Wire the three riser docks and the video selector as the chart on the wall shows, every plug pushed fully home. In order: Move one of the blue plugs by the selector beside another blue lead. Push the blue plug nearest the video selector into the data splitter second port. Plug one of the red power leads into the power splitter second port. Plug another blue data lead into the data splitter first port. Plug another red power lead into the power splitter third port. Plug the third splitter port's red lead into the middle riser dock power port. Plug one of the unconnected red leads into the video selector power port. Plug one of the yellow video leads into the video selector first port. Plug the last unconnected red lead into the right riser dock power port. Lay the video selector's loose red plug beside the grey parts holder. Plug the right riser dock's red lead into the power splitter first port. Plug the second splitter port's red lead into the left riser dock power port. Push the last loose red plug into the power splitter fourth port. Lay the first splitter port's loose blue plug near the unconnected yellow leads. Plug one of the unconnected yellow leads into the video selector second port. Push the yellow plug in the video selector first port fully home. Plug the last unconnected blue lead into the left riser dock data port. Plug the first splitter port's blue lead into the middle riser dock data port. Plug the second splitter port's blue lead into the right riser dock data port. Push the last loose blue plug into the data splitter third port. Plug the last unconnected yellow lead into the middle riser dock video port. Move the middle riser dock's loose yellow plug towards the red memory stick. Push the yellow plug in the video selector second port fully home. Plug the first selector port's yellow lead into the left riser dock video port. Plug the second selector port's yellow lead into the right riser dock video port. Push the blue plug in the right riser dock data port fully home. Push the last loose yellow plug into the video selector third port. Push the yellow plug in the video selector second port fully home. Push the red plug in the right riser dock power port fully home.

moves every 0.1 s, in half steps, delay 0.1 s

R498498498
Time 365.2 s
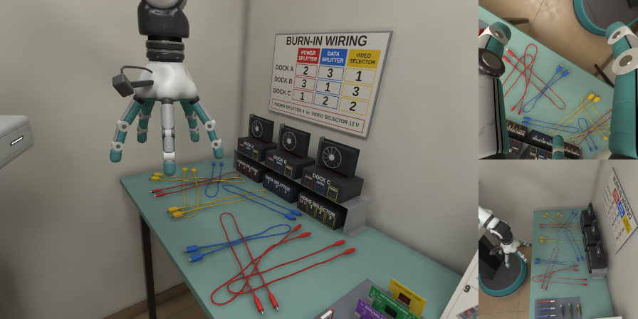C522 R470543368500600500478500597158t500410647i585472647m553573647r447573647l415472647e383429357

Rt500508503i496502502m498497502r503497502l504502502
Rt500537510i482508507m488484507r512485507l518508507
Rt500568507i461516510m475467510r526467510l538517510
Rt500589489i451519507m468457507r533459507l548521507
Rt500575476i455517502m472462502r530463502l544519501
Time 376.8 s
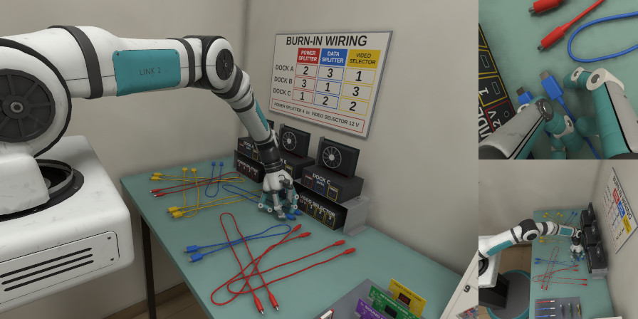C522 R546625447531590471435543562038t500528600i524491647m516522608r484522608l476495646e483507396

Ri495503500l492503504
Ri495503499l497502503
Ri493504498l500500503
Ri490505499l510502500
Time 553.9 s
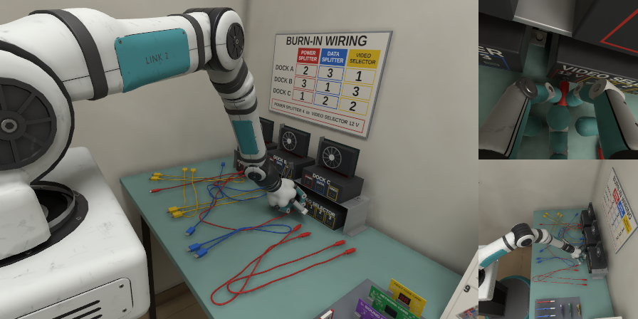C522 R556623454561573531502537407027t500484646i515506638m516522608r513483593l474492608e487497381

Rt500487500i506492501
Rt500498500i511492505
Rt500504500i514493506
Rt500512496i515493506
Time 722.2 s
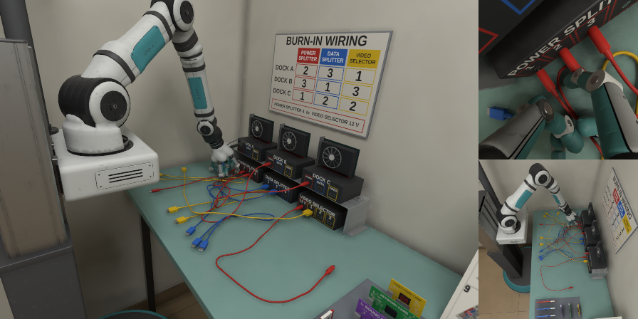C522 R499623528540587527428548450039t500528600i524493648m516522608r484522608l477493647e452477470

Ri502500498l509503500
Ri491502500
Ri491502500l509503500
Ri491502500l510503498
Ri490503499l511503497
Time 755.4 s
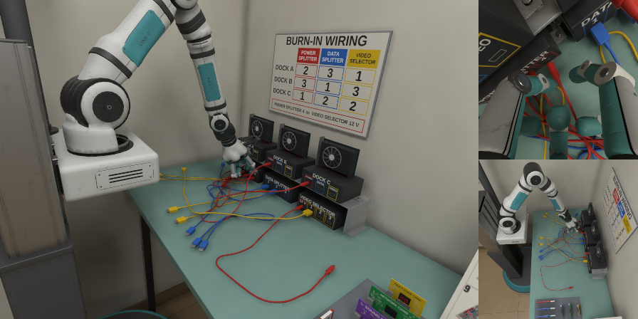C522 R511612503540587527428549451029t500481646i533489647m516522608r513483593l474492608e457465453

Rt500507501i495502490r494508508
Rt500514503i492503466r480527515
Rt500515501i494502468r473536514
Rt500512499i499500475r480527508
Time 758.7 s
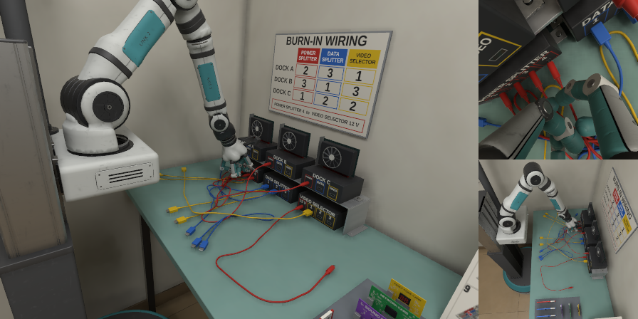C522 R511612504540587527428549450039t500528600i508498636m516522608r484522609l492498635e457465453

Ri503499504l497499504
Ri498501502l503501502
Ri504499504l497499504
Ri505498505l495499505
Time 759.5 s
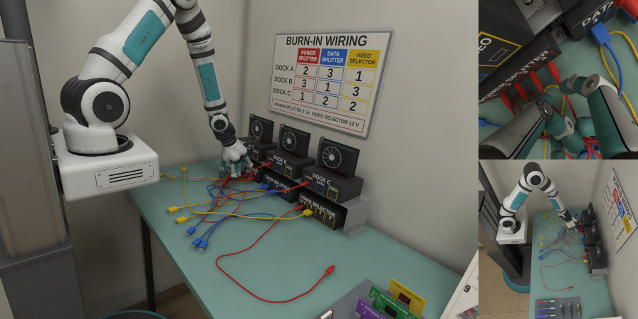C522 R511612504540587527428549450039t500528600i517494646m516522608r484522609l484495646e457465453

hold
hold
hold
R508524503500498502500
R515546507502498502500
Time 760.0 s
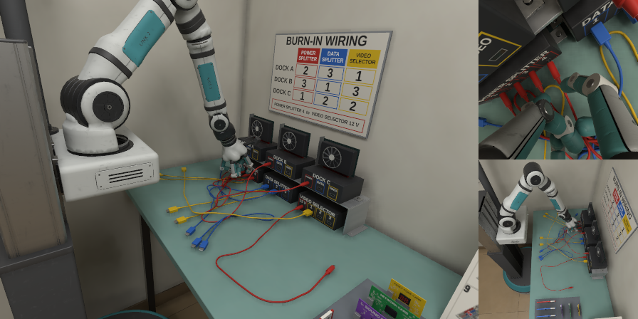C522 R511612504540587527428549450039t500528600i517494646m516522608r484522609l483494646e458467454

R512546505
R506528502
R502516500
R502510498
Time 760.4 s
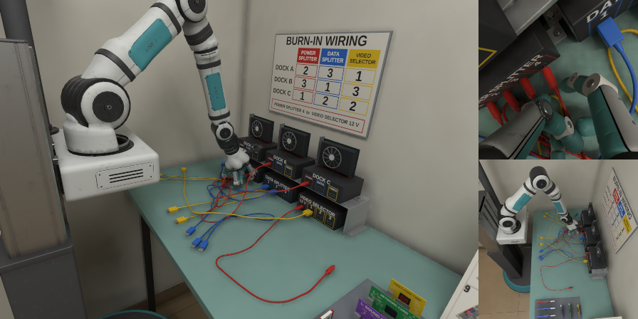C522 R514621505539588528428548450039t500528600i517494646m516522608r484522609l483494646e463473458

R502504498
hold
hold
hold
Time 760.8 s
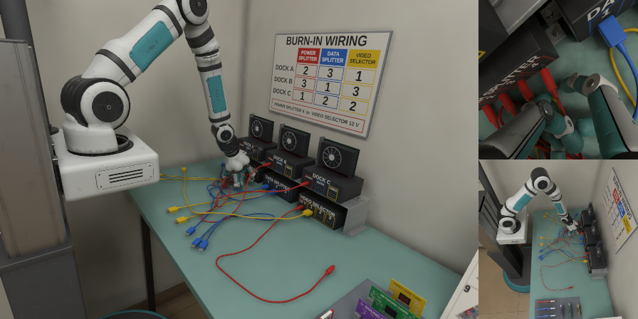C522 R514622505539587528428548450039t500528600i517494646m516522608r484522609l483494646e463473458

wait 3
Ri491503499l509503499
hold
Ri490503498l510503498
Ri492503498l507502498
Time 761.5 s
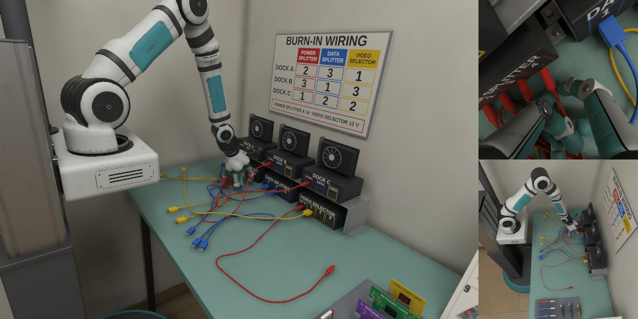C522 R514622505539587528428548450039t500528600i510497646m516522608r484522609l490497646e463473458

Ri492503497l508503497
Ri487504494l512504495
Ri485504492l515504492
Ri482504489l518503489
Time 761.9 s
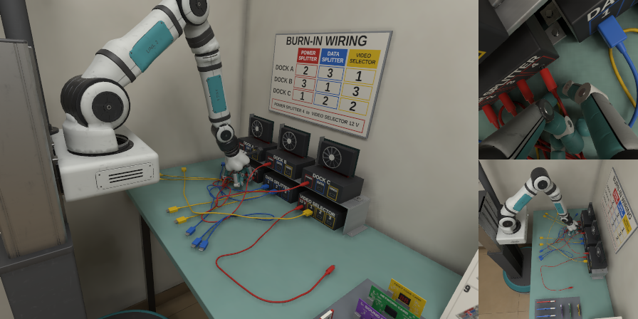C522 R514622505539587528428548450039t500528600i509499647m516522608r484522609l492499647e463473458

Ri480503487l519502487
Ri480501487l520501487
hold
hold
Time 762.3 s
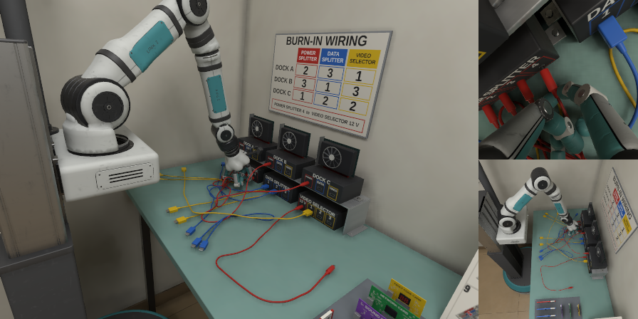C522 R514622505539587528428548450039t500528600i508499647m516522608r484522609l492499647e463473458

R502500498
R504500496
R499498492
R491498491
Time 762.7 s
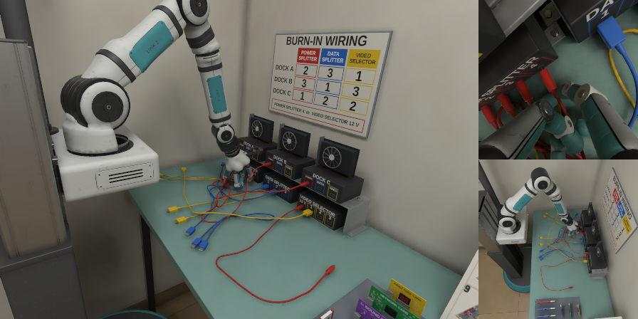C522 R514623505539587528428548450039t500528600i508498647m516522608r484522609l492499647e463474458

R483498487
R481494485
R475482488
R470466496
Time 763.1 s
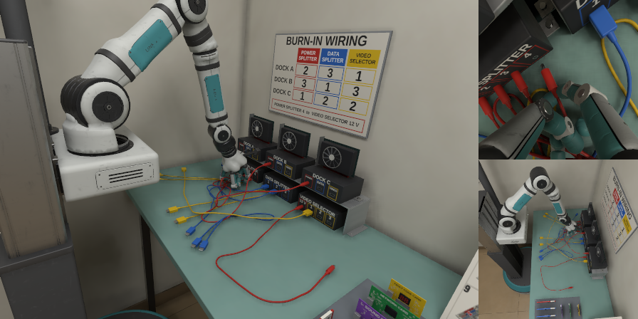C522 R510621503539587528428549450039t500528600i508498647m516522608r484522609l492498647e461471457

R461456515498500498500
R456452532
R457450542
R459450545
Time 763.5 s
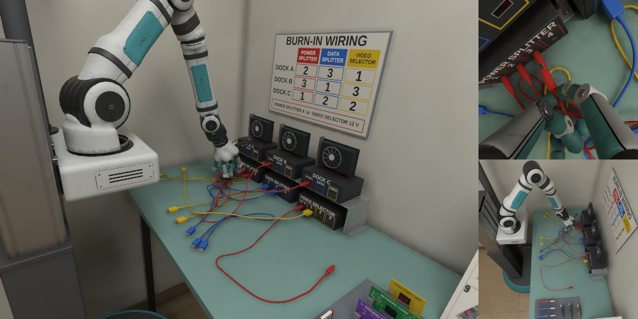C522 R501611509540587527429549450039t500528600i508498647m516522608r484522609l492498647e451464455

R461452545
R467454545
R473456544
R489466537
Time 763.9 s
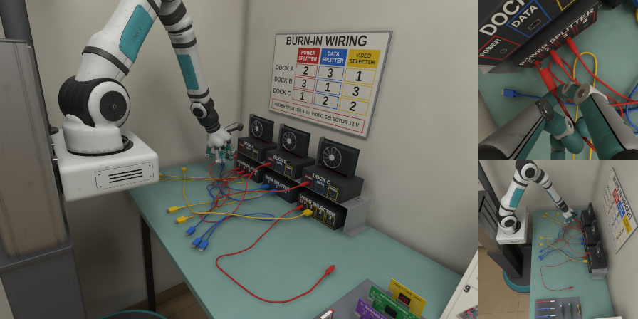C522 R494601520540587527429549450039t500528600i508498647m516522608r484522609l492498647e443460454

R506480526
R513490513
hold
hold
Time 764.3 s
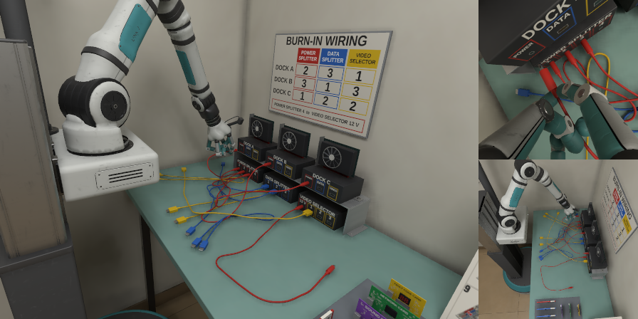C522 R495599524540587527429549450039t500528600i508498647m516522608r484522609l492498647e443460454

hold
R508496501500494502500
R517494507498488504500
R517496507
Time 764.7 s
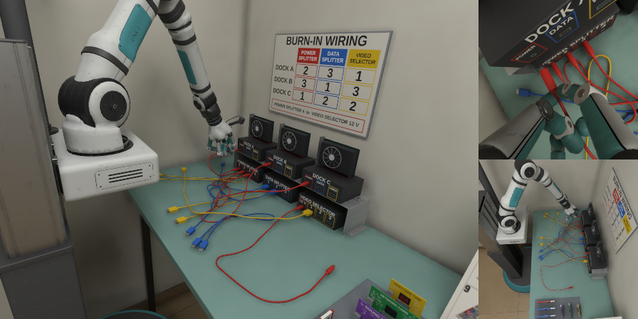C522 R497598525538588529430547446039t500528600i508498647m516522608r484522609l492498647e444460454

R510498503
R506498502
R504498502
R506498504
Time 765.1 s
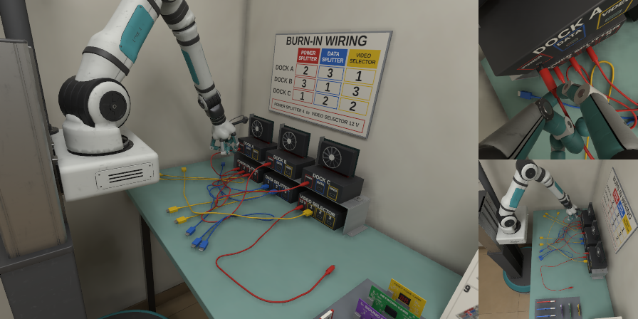C522 R499598526537588529430547446039t500528600i508498647m516522608r484522609l492498647e445461454

R506496504
hold
hold
hold
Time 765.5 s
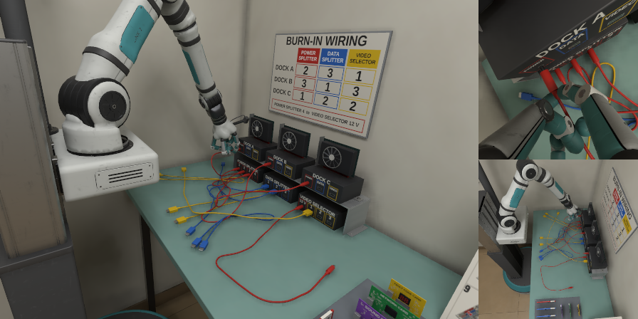C522 R500598526537588529430547445039t500528600i508500646m516522608r484522609l492500646e446461455

R506496504
R513494507
R515492509
R515492511
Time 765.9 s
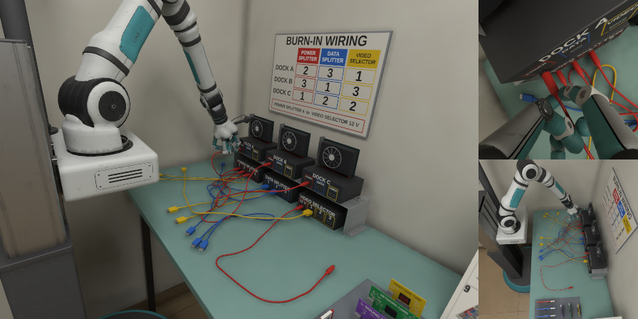C522 R501598527537588529430547445039t500528600i508503646m516522608r484522609l492503645e446462455

R517492513
R519494513
R517496511i495490499l505490499
Ri493487498l506486499
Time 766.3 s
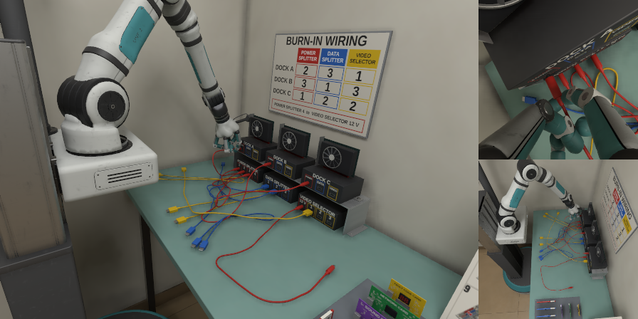C522 R502597528537589528430546445039t500528600i508507644m516522608r484522609l492507644e447462455

R513496507l507487498
Ri492487498l508487497
Rl510488497
Ri491487498l511488497
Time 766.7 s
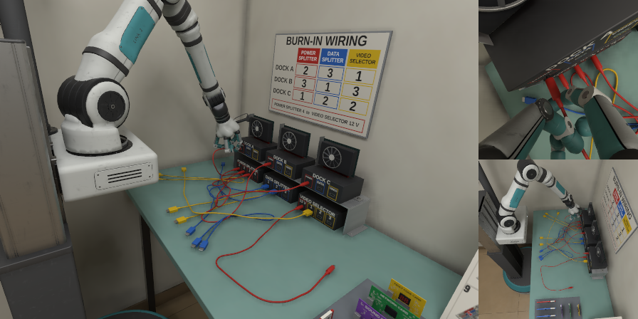C522 R502597528537589528430546445039t500528600i507506643m516522608r484522609l492505644e447462455

hold
R511498507
R511502507
R511506507
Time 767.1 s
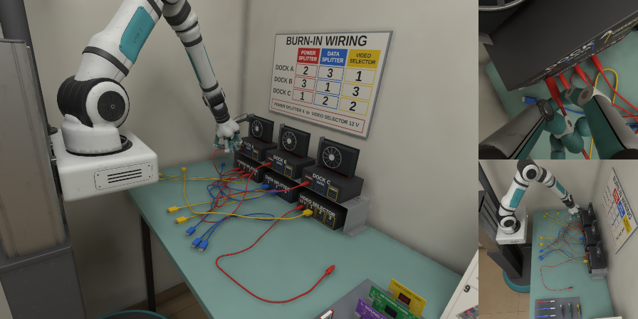C522 R502597528537589528430546445039t500528600i507505644m516522608r484522609l492505644e447462456

hold
R513502509
hold
hold
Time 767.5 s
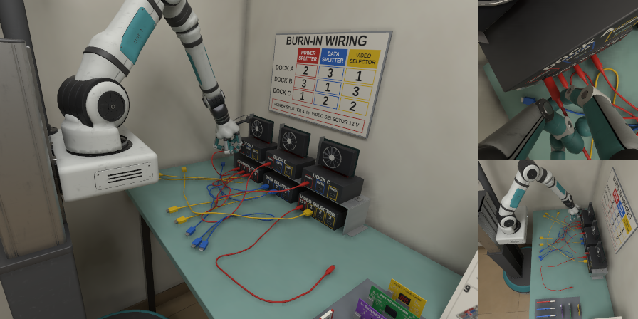C522 R502598528537589528430546445039t500528600i507505644m516522608r484522609l492505644e447463456

hold
R513496507
hold
R511500507
hold
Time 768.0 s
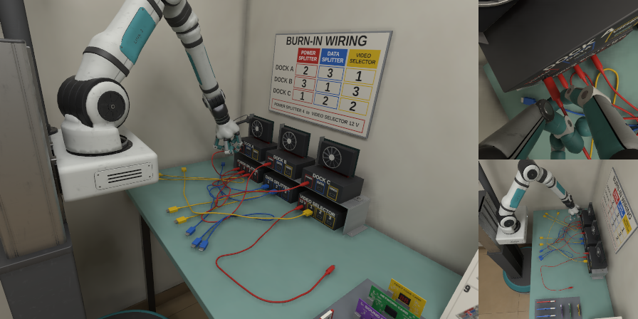C522 R502598528537589528430546445039t500528600i507505644m516522608r484522609l492505644e447463456

R513498507
hold
R513496509
hold
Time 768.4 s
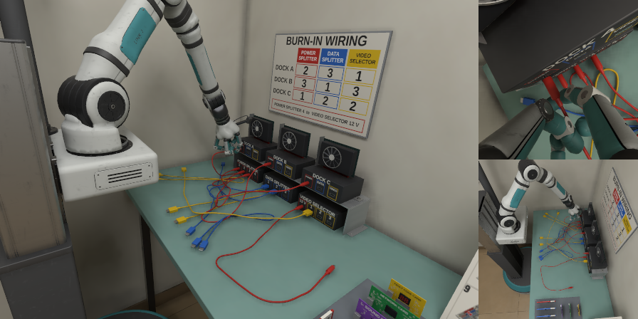C522 R503599528537589528430546445039t500528600i507503644m516522608r484522609l492503645e448463457

hold
hold
R502496500
R498498496
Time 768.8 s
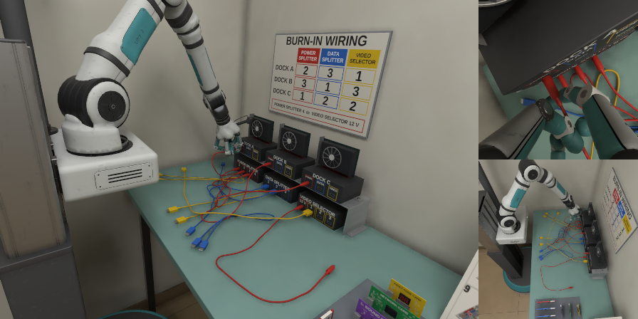C522 R503599529537589528430546445039t500528600i507503644m516522608r484522609l492502645e447463457

R498498498
hold
hold
hold
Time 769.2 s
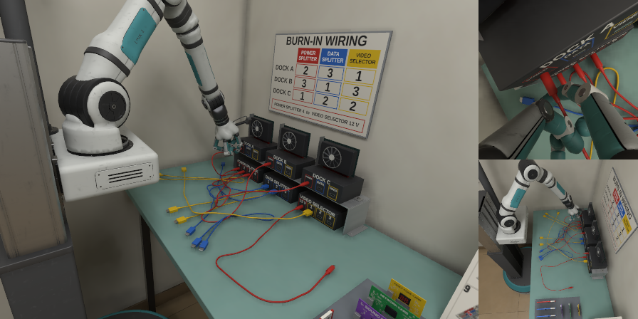C522 R502599528537588528430547445039t500528600i507499645m516522608r484522609l492498646e447463456

Ri509497501l491497501
hold
Ri509497501l491497501
Ri509496500l491496500
Ri509496500l491497500
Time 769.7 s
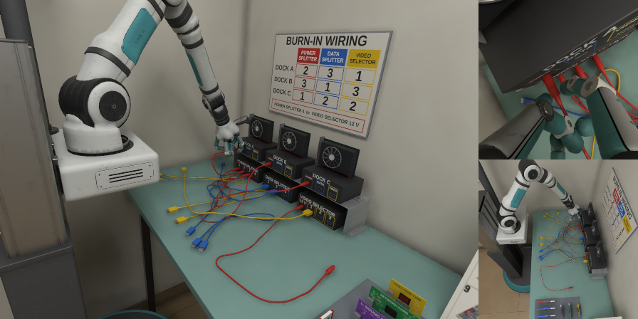C522 R502599529537588529430547446039t500528600i517496646m516522608r484522609l483495646e447463456

hold
Ri504498501l496499500
Rl499499500
hold
hold
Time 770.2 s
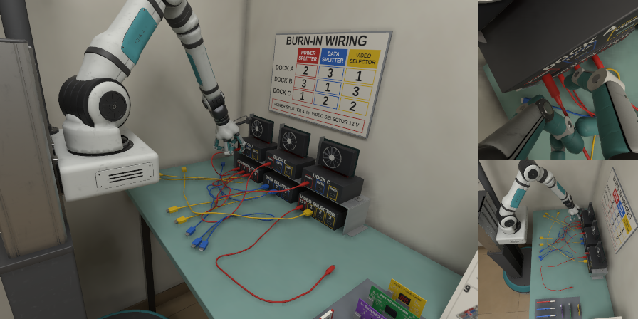C522 R502599528537588529430547446039t500528600i524493646m516522608r484522609l477492646e447463456

R485476485
R470454472
R454440449500496498500
R450440426498494498500
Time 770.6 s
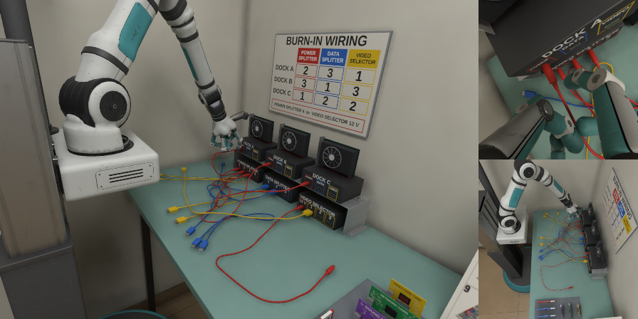C522 R496591523537588529431547445039t500528600i524493646m516522608r484522609l477492646e441456448

R472458402496490496500
R499480386494486494500
R525492382493484493500
R539496387495482492500
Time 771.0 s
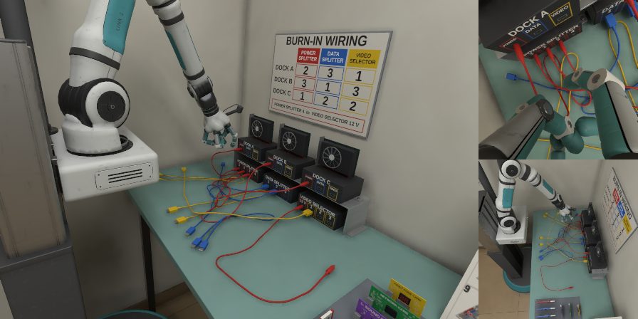C522 R495585500538587530439548437039t500528600i524493646m516522608r484522609l477492646e435448431

R544498400496484494500
R543500412496488496500
R542500416496492496500
R545500416496492494500
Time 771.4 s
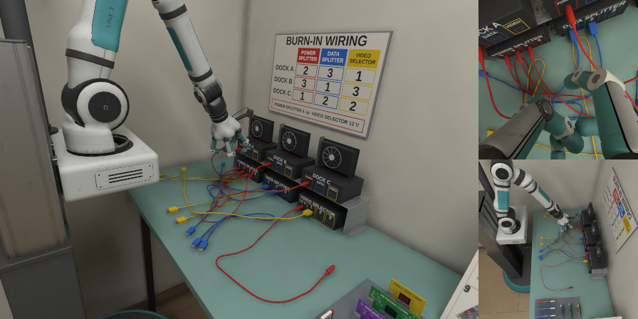C522 R504585480538587531448548430039t500528600i524493646m516522608r484522609l477492646e435447423

R547500414496492494500
R553502408496492494500
R556504397496490494500
R558506391495488492500
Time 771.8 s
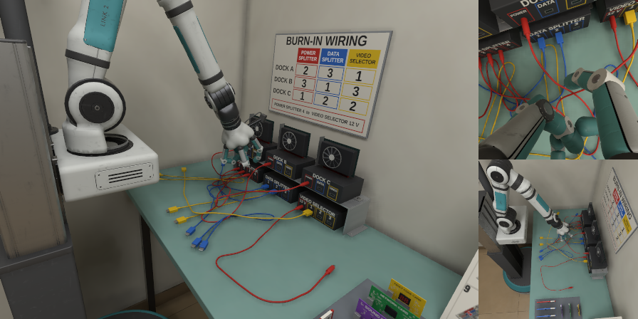C522 R515585459539587532455548424039t500528600i524493646m516522608r484522609l477492646e439447417

R556508391495488492500
R554512391495488492500
R554514391495488492500
R554516391495486492500
